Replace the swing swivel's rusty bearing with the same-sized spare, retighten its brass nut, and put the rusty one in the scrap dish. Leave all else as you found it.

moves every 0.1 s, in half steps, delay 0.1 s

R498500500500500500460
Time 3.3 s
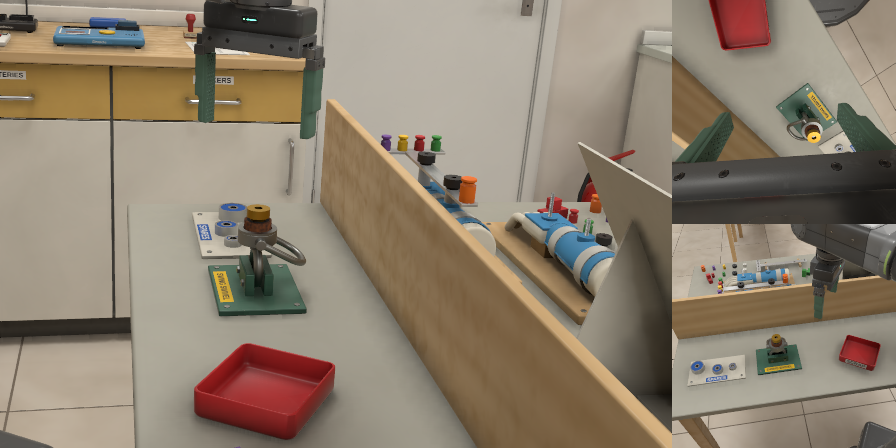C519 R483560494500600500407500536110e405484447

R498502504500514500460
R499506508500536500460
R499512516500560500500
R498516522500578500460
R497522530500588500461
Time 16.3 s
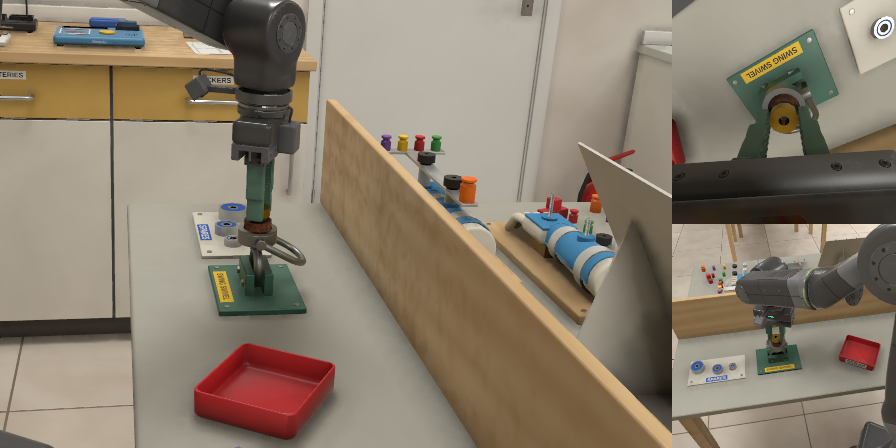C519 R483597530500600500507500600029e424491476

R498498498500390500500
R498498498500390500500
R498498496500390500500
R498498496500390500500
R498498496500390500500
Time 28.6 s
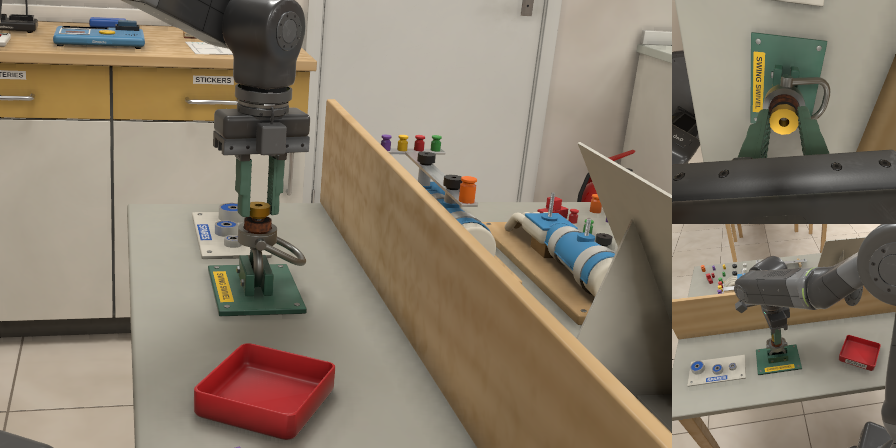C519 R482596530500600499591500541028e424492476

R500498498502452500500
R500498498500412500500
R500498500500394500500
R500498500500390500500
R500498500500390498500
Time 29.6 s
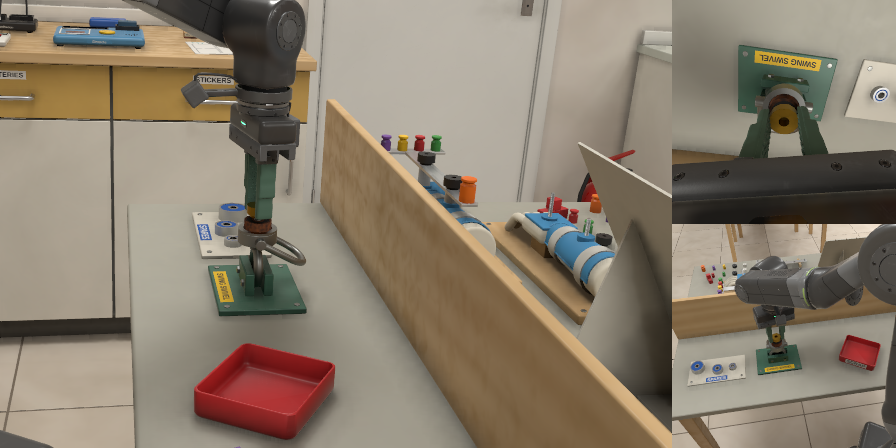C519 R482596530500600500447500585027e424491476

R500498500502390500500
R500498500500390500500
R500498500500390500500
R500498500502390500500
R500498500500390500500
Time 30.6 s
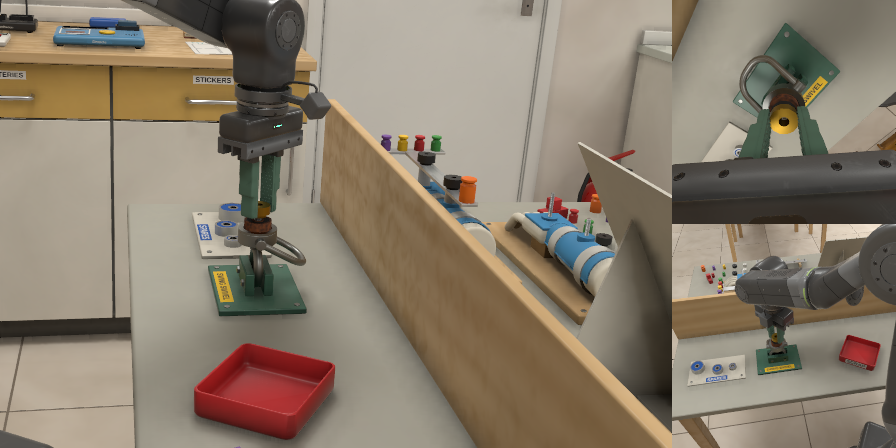C519 R483596530500600500452500412027e423491475

R498498500500390500500
R498498500500390502500
R498498500500390500500
R498498500500398500513
R498498500500436500500
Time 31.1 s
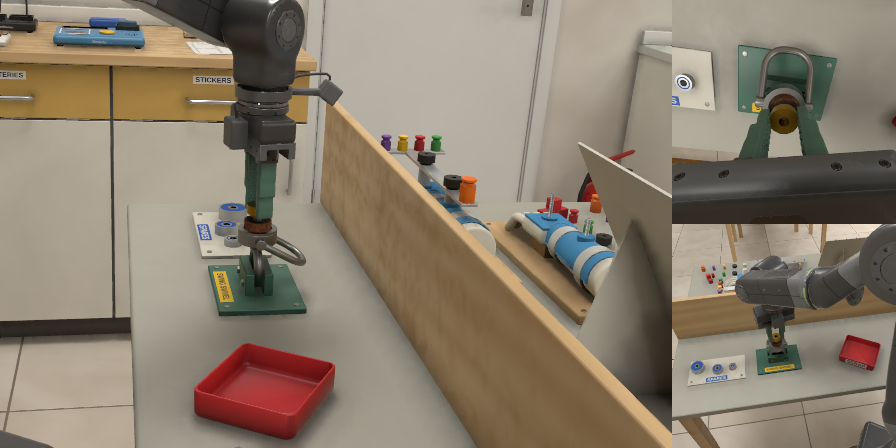C519 R483596530500600500552500414027e423491475

R498498500500478500500
R498498500500496500500
hold
hold
R500500498
hold
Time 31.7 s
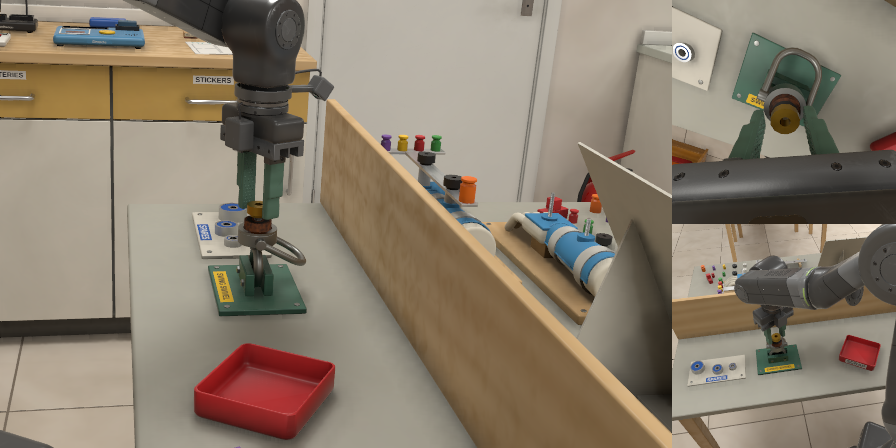C519 R482596530500600500567500426040e423491475

hold
R498498498
hold
R498498498500508500500
R498498498500546500500
R500498498500588500500
R500500498500606500500
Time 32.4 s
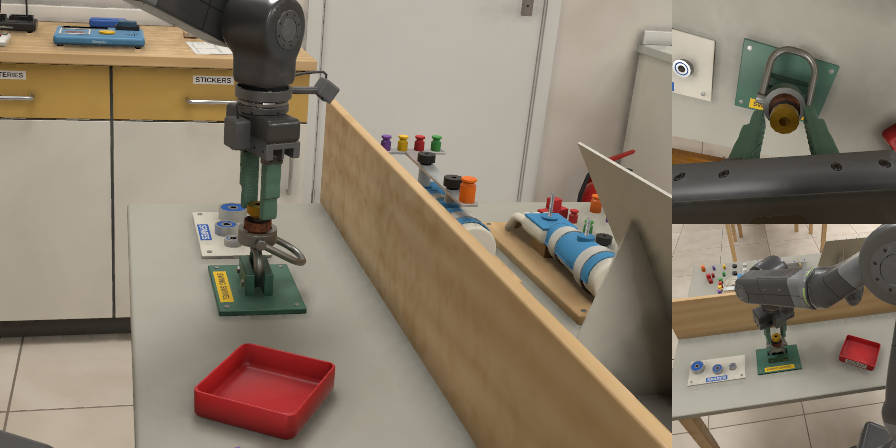C519 R482596530500600500547500412040e423491475

R498500498500610500500
R498498498500610500500
R498498500500610500500
R498498500500610500500
R498500498500610500500
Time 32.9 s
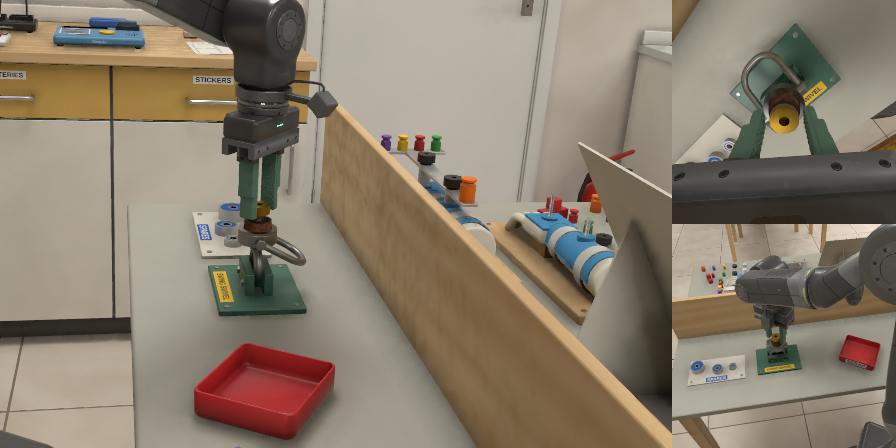C519 R482596530500600500447500415040e424491475

R500498498500610500500
R500498498500610500500
R498500498500610500500
R498500498500610500500
R498498498500610500500
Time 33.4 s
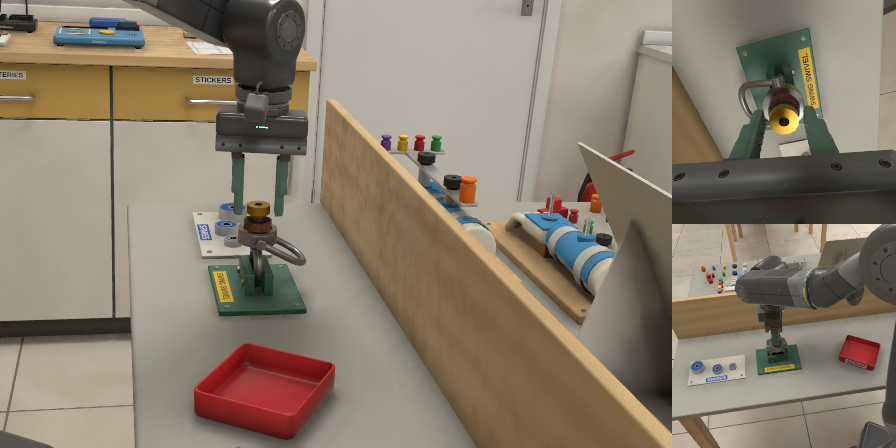C519 R482596530500600500400500503040e423491475

R500498498500610500500
R498498500500610500500
R498498500500610500500
R498498498500608500500
R500500498500608500500
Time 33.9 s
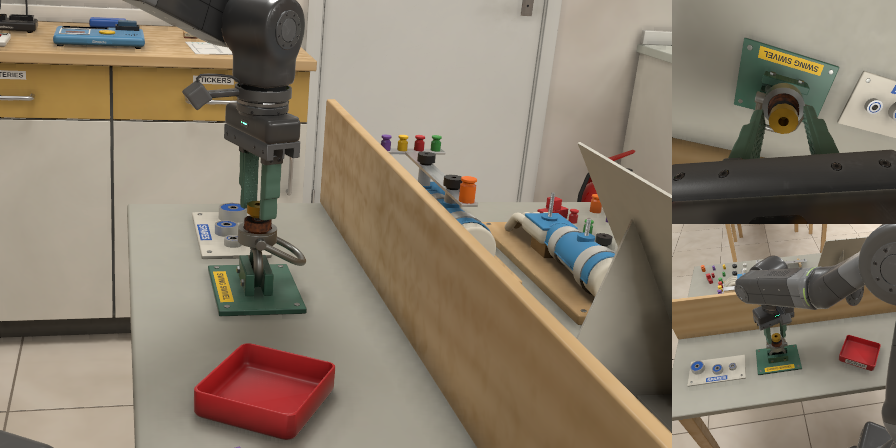C519 R482596530500600500453500588040e423491475

R500500498500610500500
R498498498500610500500
R498498498500610500500
R498498498500610500500
R500500498500610500500
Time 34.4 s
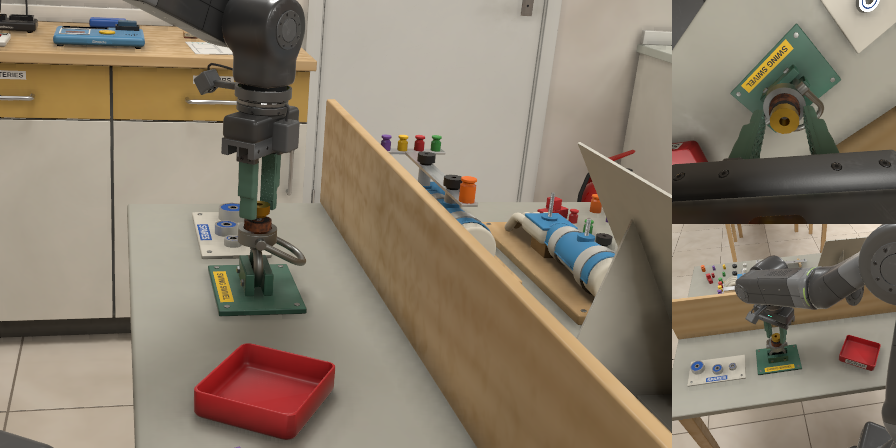C519 R482596530500600500552500585040e423491475

R500498498500602500500
R498498500500564500500
hold
hold
R500500498500500498460
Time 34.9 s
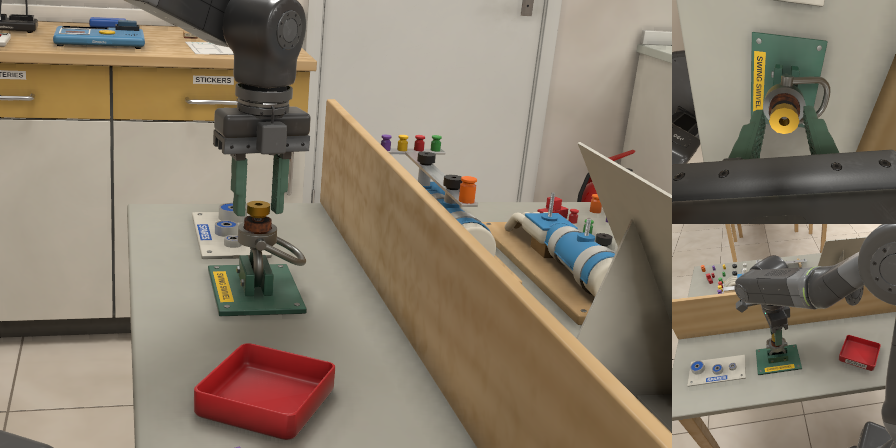C519 R482596530499600500591501541040e424491475

hold
R498498498
hold
hold
hold
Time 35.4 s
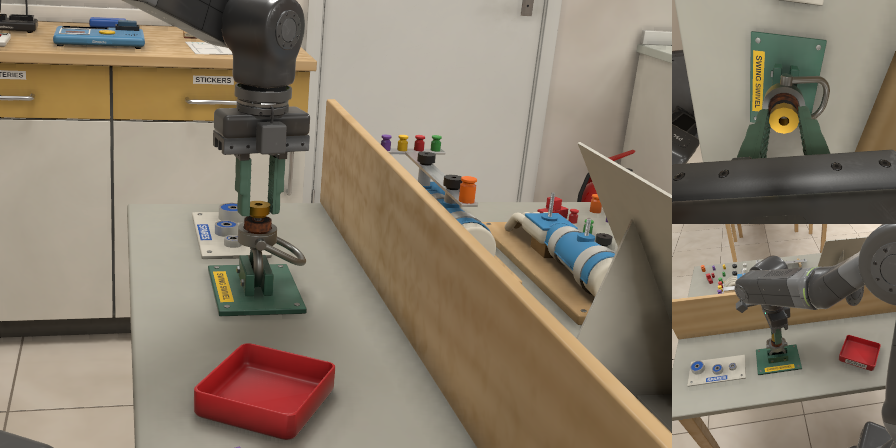C519 R482596530500600500591500541029e423491475

R498498498500492500500
R498498498500454500500
R498496498500412500500
R498494498500394500500
R498494498500390502500
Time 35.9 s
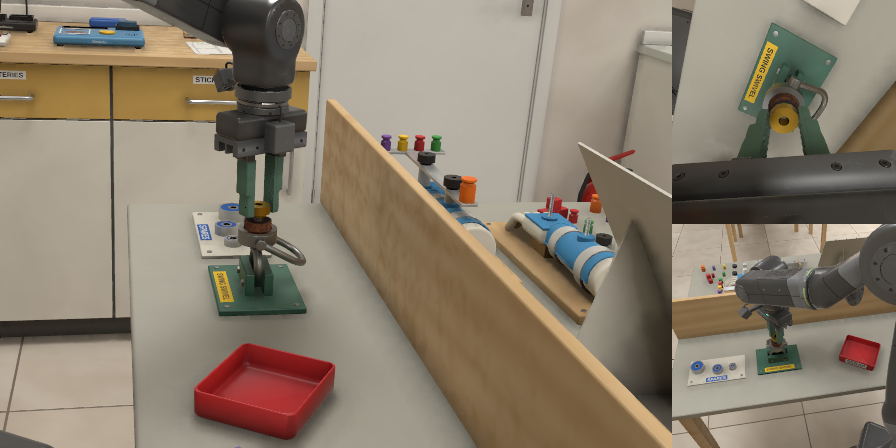C519 R483596530500600500564500577029e423491475

R498494498500390502500
R498494498500390500500
R498494498500390500500
R498494498500390500500
R498494498500390500500
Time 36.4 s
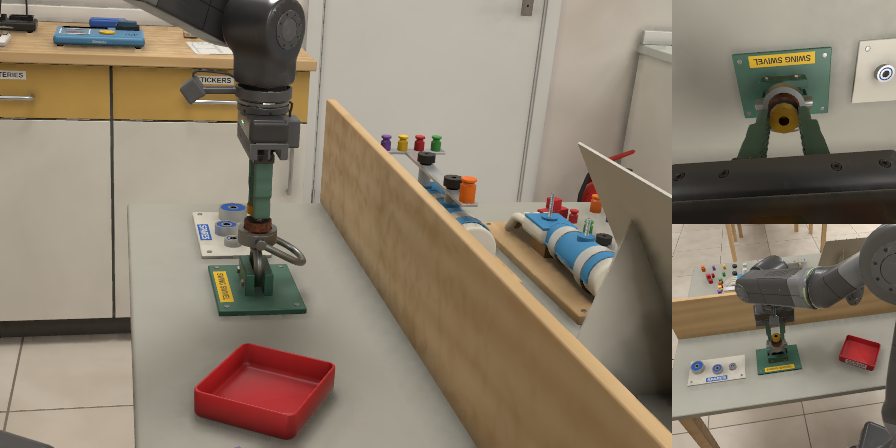C519 R483596530500600500466500594029e423491475

R498494498500390500500
R498494496500390500500
R498494496500390500500
R498494496500390500500
R498494496500390500500
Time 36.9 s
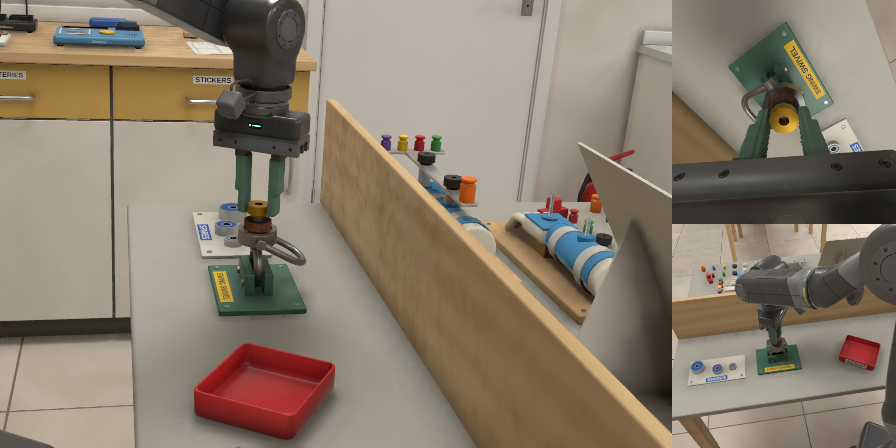C519 R482596530500600500402500518029e423491475

R498494496500390500500
R498494496500390500500
R498494496500390500500
R500494496500390500500
R500494496500390500500
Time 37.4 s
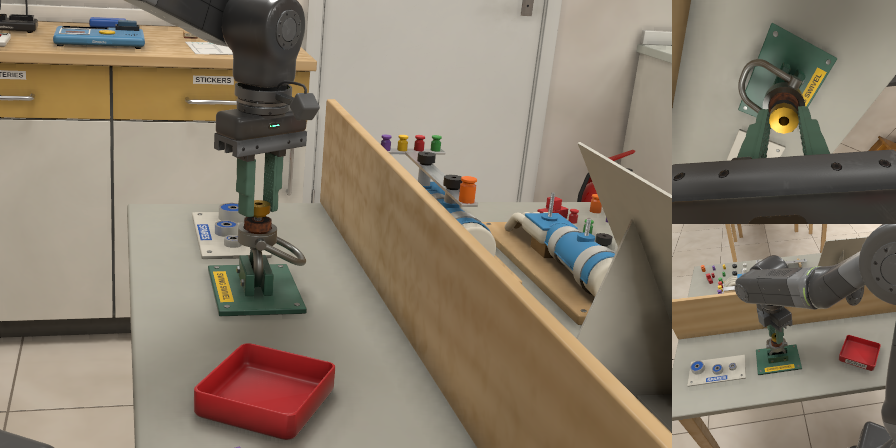C519 R482596530500600500435500424029e423491475

R500494498500390500500
R500494498500390500500
R500494498500390500500
R500494498500390500500
R500494498500398500500
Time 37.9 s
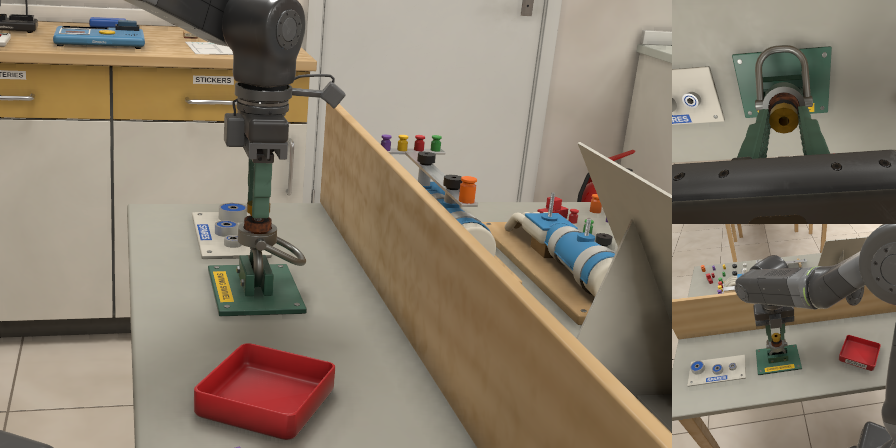C519 R482596530500600500534500406029e423491475

R498496498500436500500
hold
hold
hold
R498478498
R496458496
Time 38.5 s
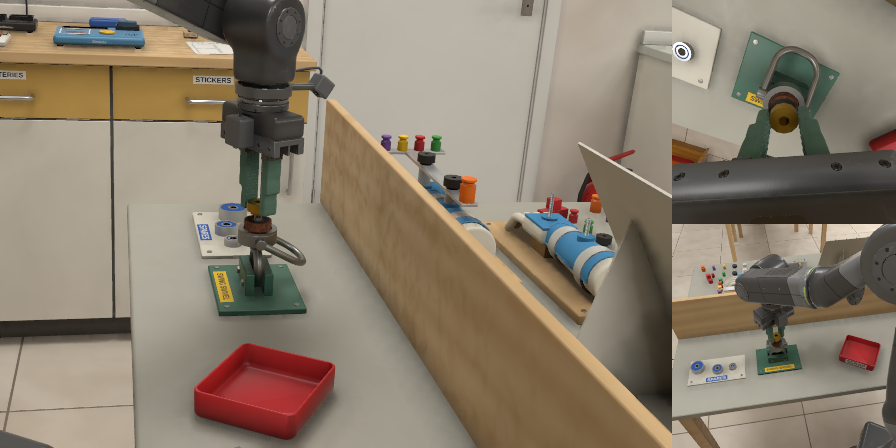C519 R482595530500600500567500426029e423491475

R482456482
R467472467
R458514456
R453556452
R453576452
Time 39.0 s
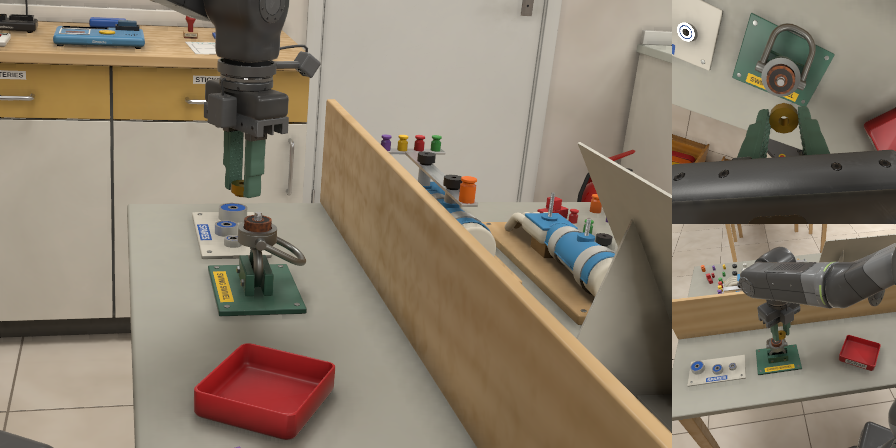C519 R476589524500600500567500426029e417488467

R456578454
R456578456
R458578460
R469570469
R482558480
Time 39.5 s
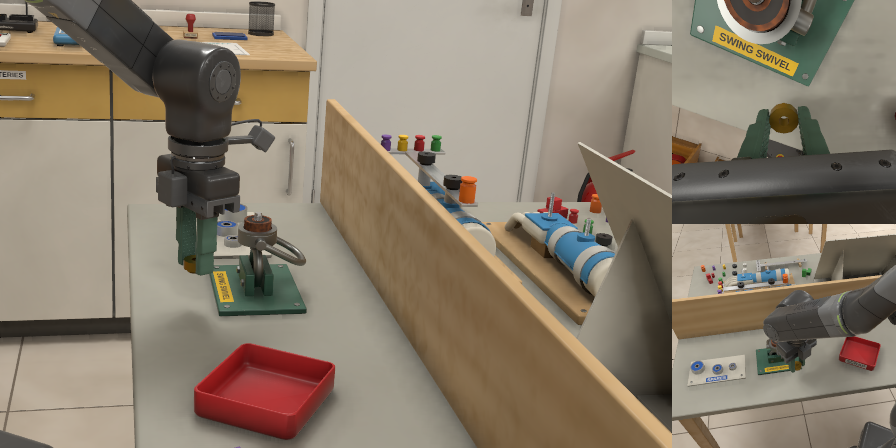C519 R464611512500600500567500425029e416488467

R491540491
R498524498
R500512498
R500506498500500500516
hold
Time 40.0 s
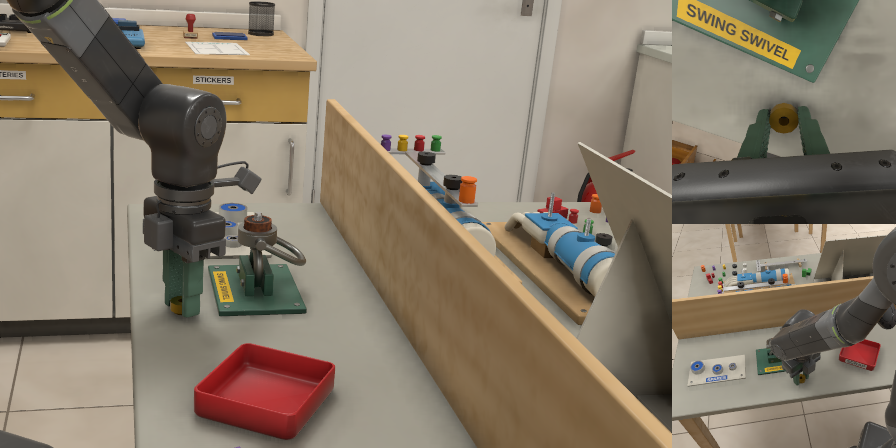C519 R462622509500600500567500425029e419490472

hold
hold
hold
hold
R498476500500500500505
R500450502
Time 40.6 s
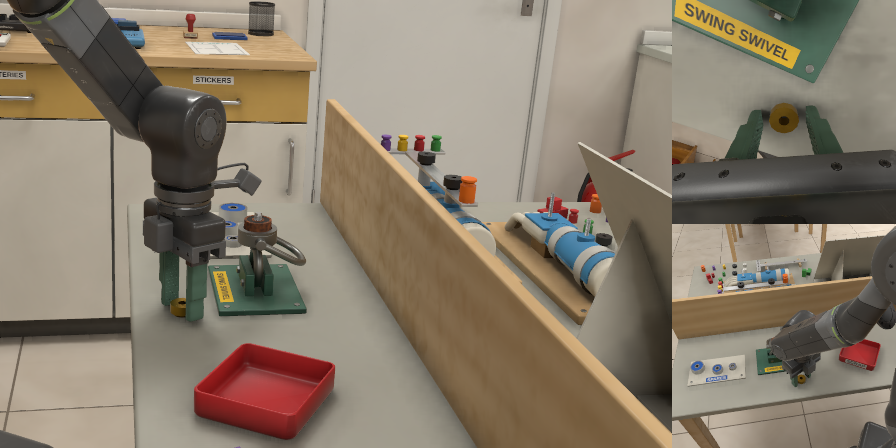C519 R462622509500600500567500425045e419490473

R509424509
R522408522
R538410539
R551422553
R560432563
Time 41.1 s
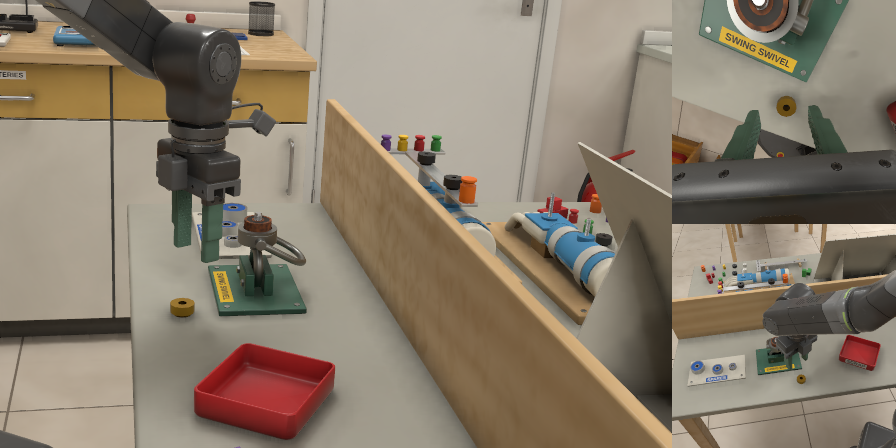C519 R467602514500600500567500425050e414487464

R562446565
R553482553
R540520540
R520536522
R505538506
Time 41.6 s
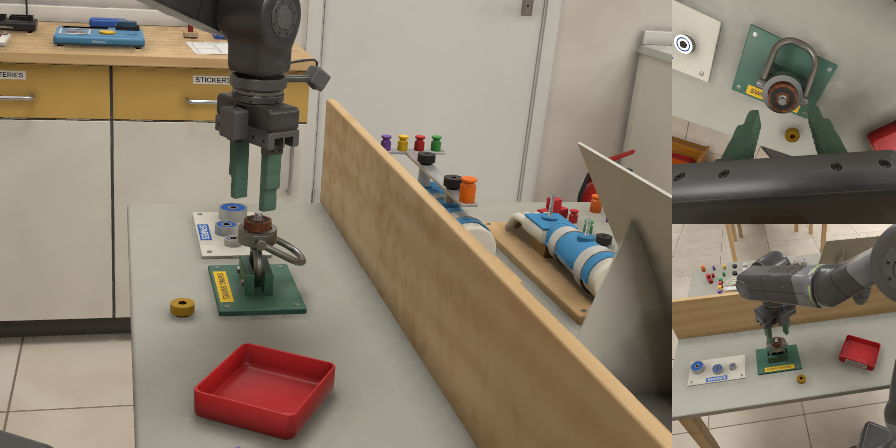C519 R482593529499600499567500425050e422491474

R498528498
R498516498
R498506498
hold
hold
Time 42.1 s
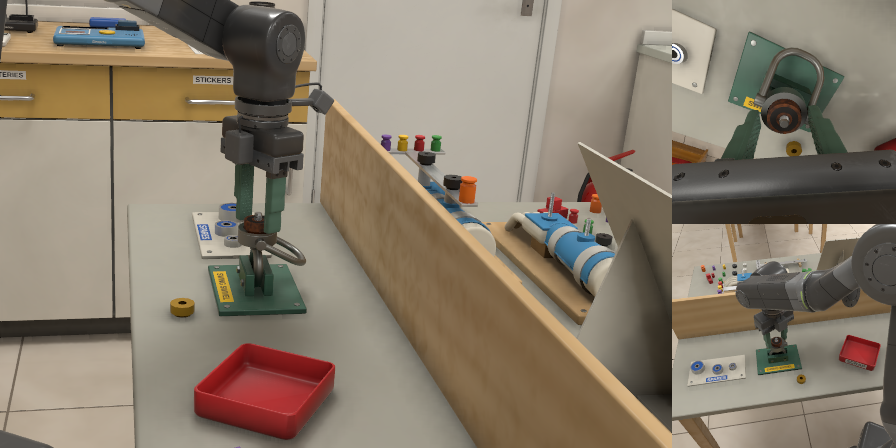C519 R482600530500600500567500425050e425492477

R500500498500500500460
R500500498500500500460
R498498500500500500460
hold
R498498498500500500463
hold
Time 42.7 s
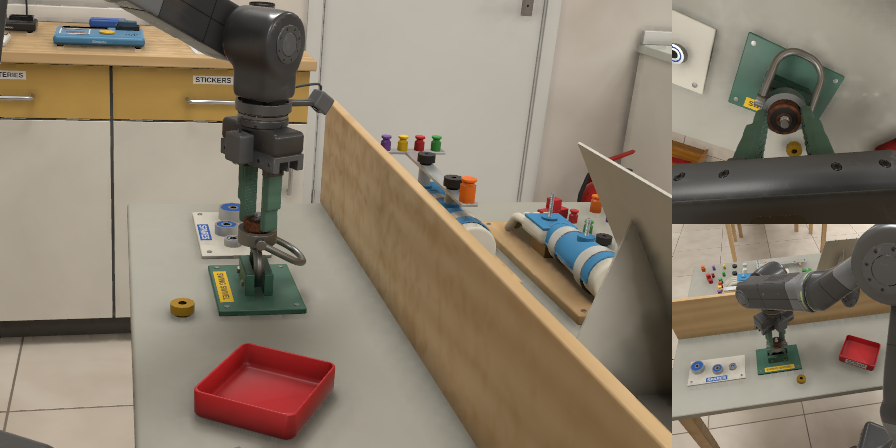C519 R482600530499600500567500425034e425492477

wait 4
R500478498
R500454496
R497430486502502498500
R495422470500506498500
R492458440500510500500
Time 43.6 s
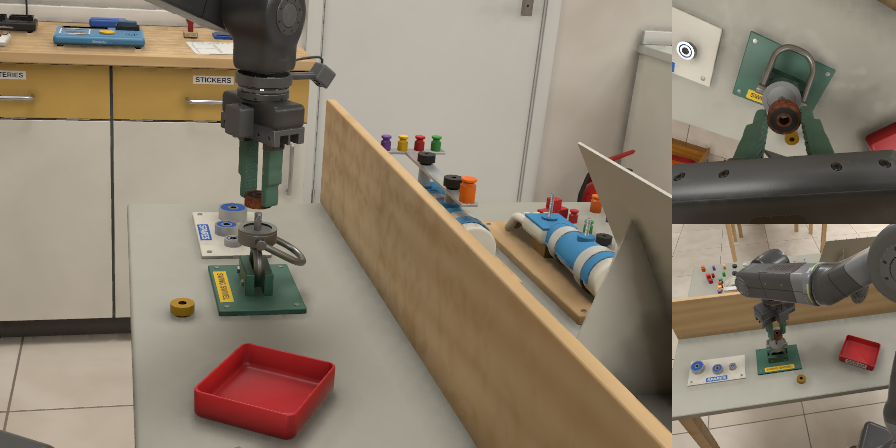C519 R482589528500600500566500425034e422490473

R490510417500512502500
R491540406500514500500
R491550408498514500500
R490556413498512500500
R491562421500512500500
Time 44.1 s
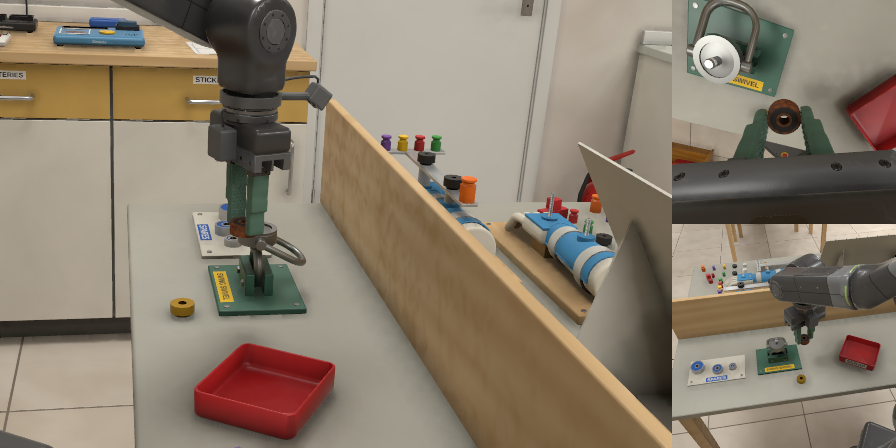C519 R480595506499600500556500417034e417487461

R492574436500510498500
R494584454500508498500
R496580476
R497566490500502500500
R500544498
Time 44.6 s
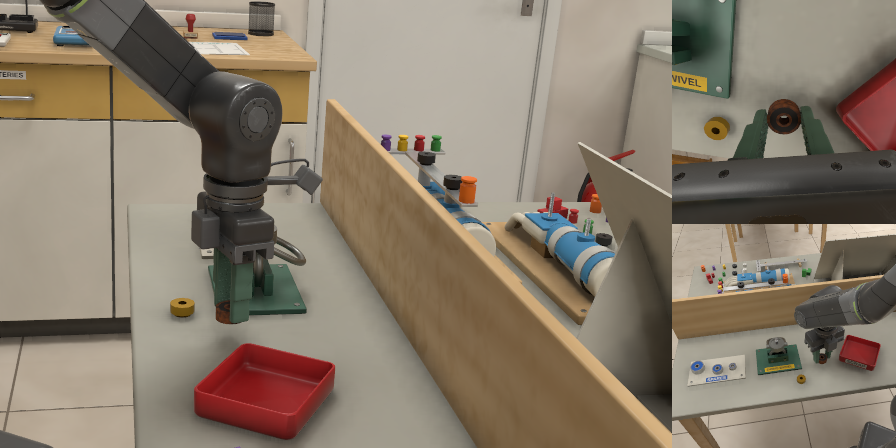C519 R479616493500600500550500414034e422488463

R500526500
R498512498
R498504500500500500516
R498500500
hold
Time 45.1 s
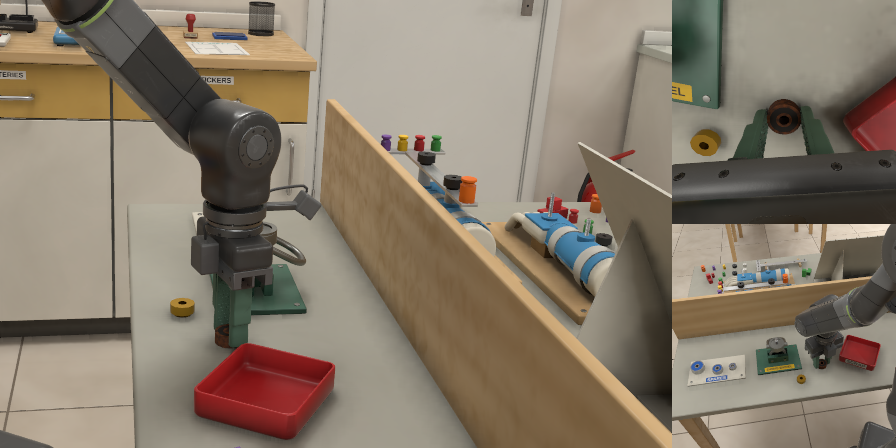C519 R479622493500600500550500413034e427490468

hold
hold
hold
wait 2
R500478500
R500454500
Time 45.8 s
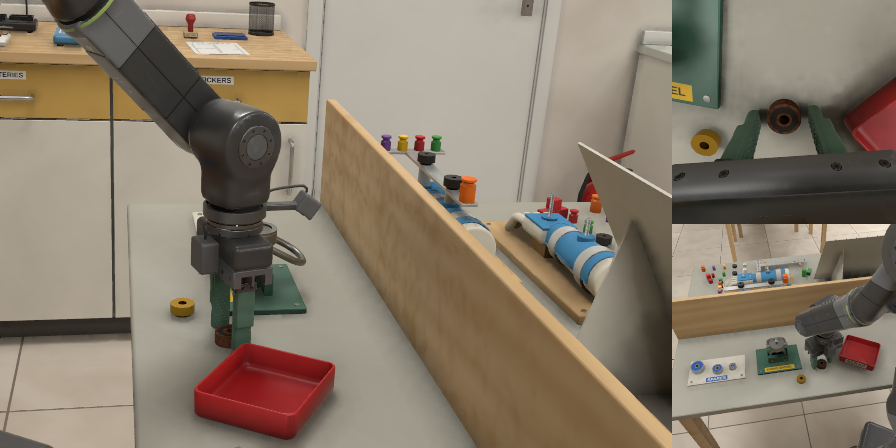C519 R479621493500600500550500413050e427490468

R498428498500506500500
R498410500500514500500
R497400510500518500500
R496406524500522500500
R491434553500524500500
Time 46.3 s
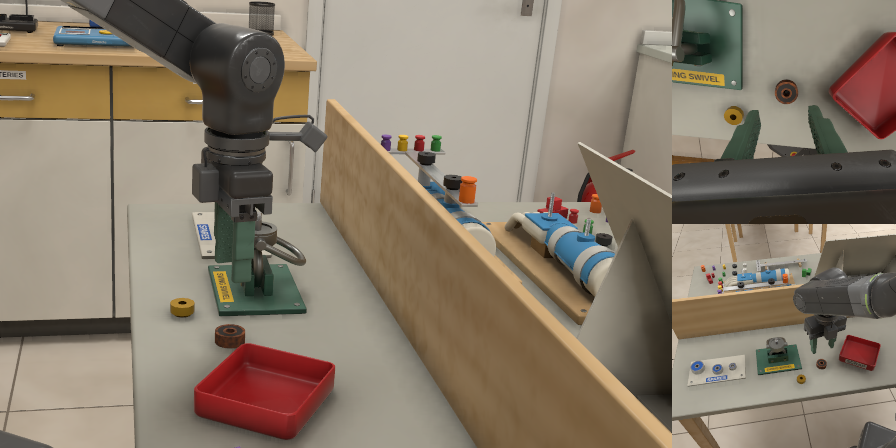C519 R478599494500600500540500408050e415486457

R488464582498524500500
R487490598498524500500
R485504602500526500500
R485510602502526500500
R485510602502524500500
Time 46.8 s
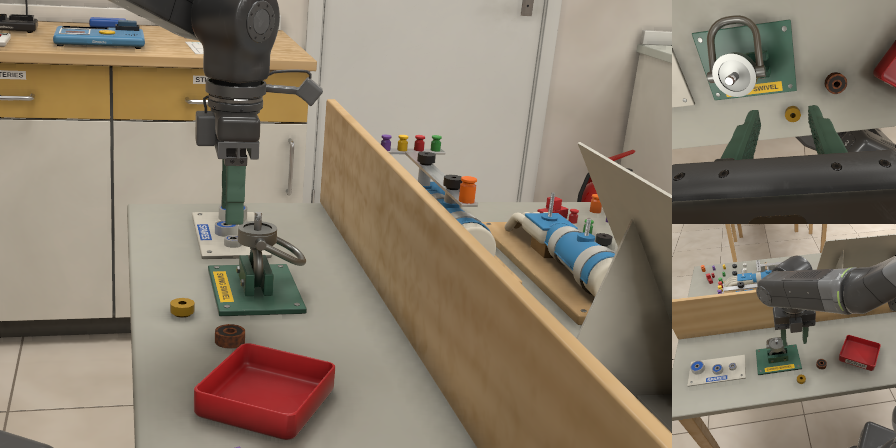C519 R475592518500600499517499401050e415487463

R485508602502524502500
R485508602502524502500
R485508600500524500500
R485508600500524500500
R485508600502524500500
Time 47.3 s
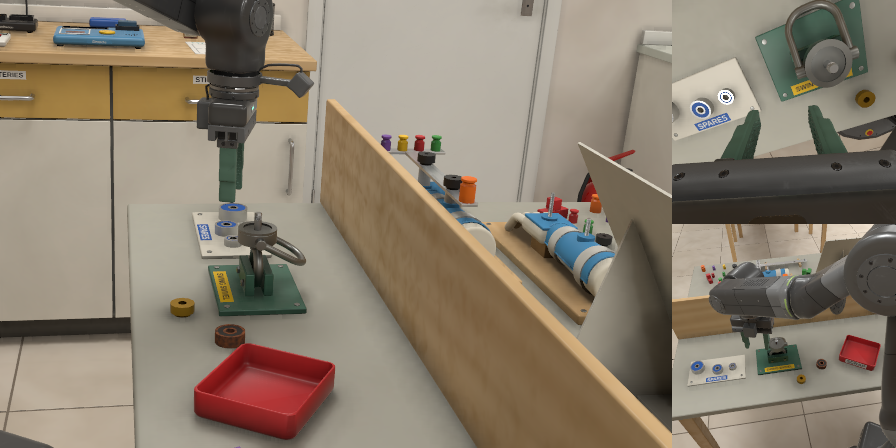C519 R472595546500600499494499400050e420492480

R485510600502524500500
R485512600502524500500
R485518596502524500500
R487538578500524500500
R491556557500524500500
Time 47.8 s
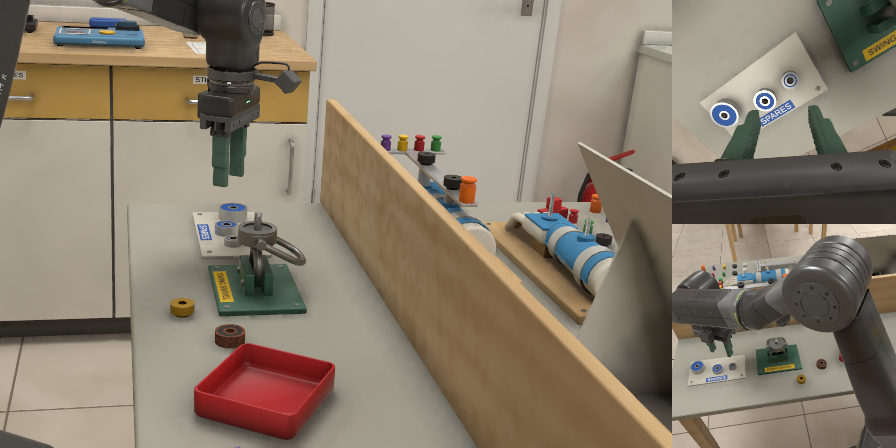C519 R468599573500600500471500404050e423502500

R495554531502520500500
R499540510502514500500
R500522500502508500500
hold
hold
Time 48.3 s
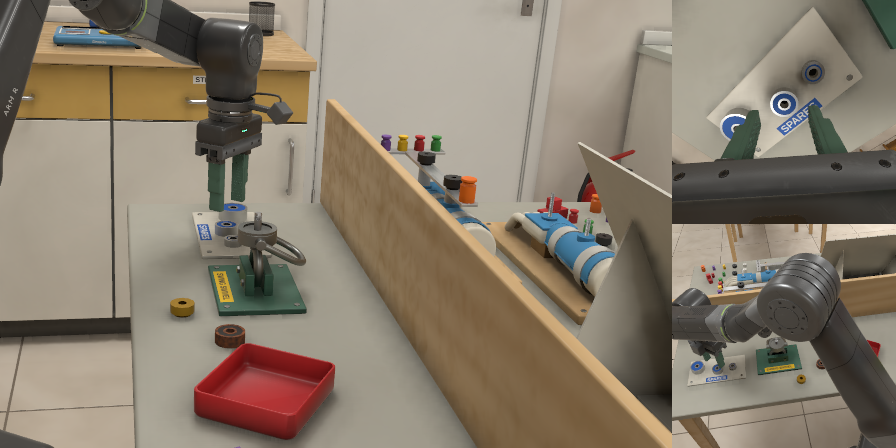C519 R467611580500600500458500409050e424510509

hold
R498512498
R498528498
R500536498
R500536498
R500526498
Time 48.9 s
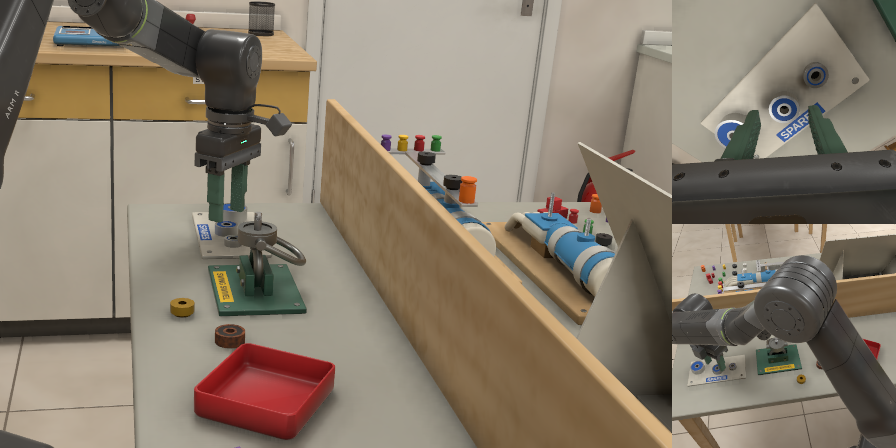C519 R467616580500600500458500409050e425511511

R500516498
hold
hold
R498498498500500500460
R498498498500500500460
R500498500500500500460
